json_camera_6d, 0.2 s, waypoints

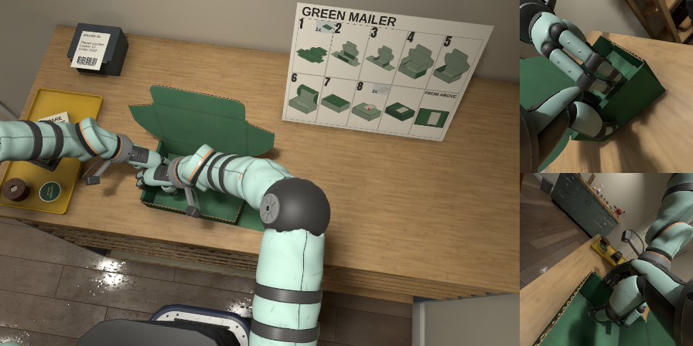R -231 38 914, -18 35 92, -96 -27 -8, 47, tips 13 8 104, 18 69 104, 3 66 104. L -252 -12 976, 1 21 98, -100 -8 3, 10, tips 13 -30 104, 18 -51 105, 3 -52 106. Base. Camera 950, 0 -35 -94
{"right": {"position": [-0.231, 0.038, 0.914], "rotation": [-0.218, 0.897, -0.383, -0.960, -0.268, -0.082], "gripper": 0.047, "thumb": [0.013, 0.008, 0.104], "index": [0.018, 0.069, 0.104], "middle": [0.003, 0.066, 0.104]}, "left": {"position": [-0.252, -0.012, 0.976], "rotation": [-0.080, 0.975, -0.207, -0.997, -0.077, 0.025], "gripper": 0.010, "thumb": [0.013, -0.030, 0.104], "index": [0.018, -0.051, 0.105], "middle": [0.003, -0.052, 0.106]}, "base": [0.000, 0.000, 0.000]}

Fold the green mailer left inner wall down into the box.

{"right": {"position": [-0.229, 0.046, 0.931], "rotation": [-0.210, 0.901, -0.379, -0.971, -0.238, -0.028], "gripper": 0.032, "thumb": [0.013, 0.008, 0.104], "index": [0.017, 0.043, 0.101], "middle": [0.004, 0.076, 0.105]}, "left": {"position": [-0.253, -0.014, 0.978], "rotation": [-0.080, 0.975, -0.209, -0.997, -0.076, 0.024], "gripper": 0.005, "thumb": [0.014, -0.031, 0.104], "index": [0.018, -0.049, 0.104], "middle": [0.003, -0.049, 0.105]}, "base": [0.000, -0.001, 0.000]}
